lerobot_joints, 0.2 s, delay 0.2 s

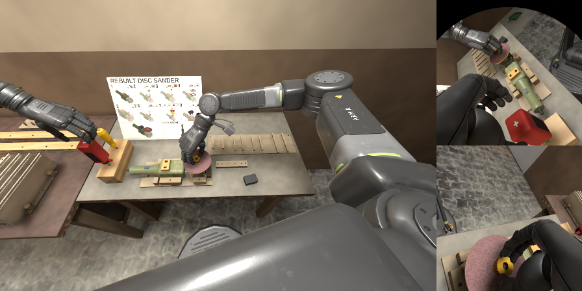R joints 84 31 -102 94 117 -56 -65, 389 -33 129, 0 -1 -100, -42 91 -1, 21, tips 13 28 124, 24 63 126, 6 63 125, -10 40 63, -21 40 57. L joints 72 44 -51 62 104 -109 -89, 494 318 252, 0 0 -100, 35 94 0, 62, tips 15 -8 124, 21 -85 125, 4 -86 125, -12 -86 122, -28 -88 109. Torso joints 357. Base. Head -17 53. Camera 67 -21 640, 56 -18 -81, -30 -95 0
{"right_j1.pos": 84.1, "right_j2.pos": 31.3, "right_j3.pos": -101.5, "right_j4.pos": 94.4, "right_j5.pos": 117.1, "right_j6.pos": -55.6, "right_j7.pos": -65.0, "right_grip.pos": 21, "right_thumb_x.pos": 13.1, "right_thumb_y.pos": 27.5, "right_thumb_z.pos": 123.7, "right_index_x.pos": 24.0, "right_index_y.pos": 63.4, "right_index_z.pos": 125.6, "right_middle_x.pos": 6.4, "right_middle_y.pos": 62.8, "right_middle_z.pos": 124.8, "right_ring_x.pos": -9.7, "right_ring_y.pos": 40.0, "right_ring_z.pos": 62.8, "right_little_x.pos": -20.9, "right_little_y.pos": 39.5, "right_little_z.pos": 56.5, "left_j1.pos": 72.4, "left_j2.pos": 44.4, "left_j3.pos": -51.4, "left_j4.pos": 61.8, "left_j5.pos": 104.4, "left_j6.pos": -108.7, "left_j7.pos": -89.1, "left_grip.pos": 65, "left_thumb_x.pos": 15.5, "left_thumb_y.pos": -8.1, "left_thumb_z.pos": 124.4, "left_index_x.pos": 20.7, "left_index_y.pos": -85.5, "left_index_z.pos": 125.3, "left_middle_x.pos": 4.0, "left_middle_y.pos": -85.5, "left_middle_z.pos": 125.0, "left_ring_x.pos": -12.3, "left_ring_y.pos": -85.7, "left_ring_z.pos": 121.8, "left_little_x.pos": -28.0, "left_little_y.pos": -88.0, "left_little_z.pos": 109.2, "t1.pos": 356.9, "forward.pos": 0.0, "left.pos": 0.0, "turn_left.pos": 0.0, "pan.pos": -17.4, "tilt.pos": 53.5}

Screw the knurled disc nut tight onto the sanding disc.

{"right_j1.pos": 97.6, "right_j2.pos": 33.8, "right_j3.pos": -120.7, "right_j4.pos": 108.1, "right_j5.pos": 101.1, "right_j6.pos": -26.7, "right_j7.pos": -20.4, "right_grip.pos": 6, "right_thumb_x.pos": 17.6, "right_thumb_y.pos": 45.3, "right_thumb_z.pos": 118.8, "right_index_x.pos": 22.3, "right_index_y.pos": 52.4, "right_index_z.pos": 121.6, "right_middle_x.pos": 6.1, "right_middle_y.pos": 53.9, "right_middle_z.pos": 121.1, "right_ring_x.pos": -9.7, "right_ring_y.pos": 40.0, "right_ring_z.pos": 58.9, "right_little_x.pos": -20.9, "right_little_y.pos": 39.9, "right_little_z.pos": 53.9, "left_j1.pos": 72.7, "left_j2.pos": 44.6, "left_j3.pos": -52.0, "left_j4.pos": 61.7, "left_j5.pos": 104.8, "left_j6.pos": -108.4, "left_j7.pos": -89.3, "left_grip.pos": 65, "left_thumb_x.pos": 15.5, "left_thumb_y.pos": -8.2, "left_thumb_z.pos": 124.4, "left_index_x.pos": 20.9, "left_index_y.pos": -86.1, "left_index_z.pos": 125.0, "left_middle_x.pos": 4.1, "left_middle_y.pos": -86.0, "left_middle_z.pos": 124.8, "left_ring_x.pos": -12.3, "left_ring_y.pos": -85.9, "left_ring_z.pos": 121.8, "left_little_x.pos": -27.7, "left_little_y.pos": -87.3, "left_little_z.pos": 109.0, "t1.pos": 357.1, "forward.pos": -0.1, "left.pos": 0.1, "turn_left.pos": 0.0, "pan.pos": -17.3, "tilt.pos": 53.4}
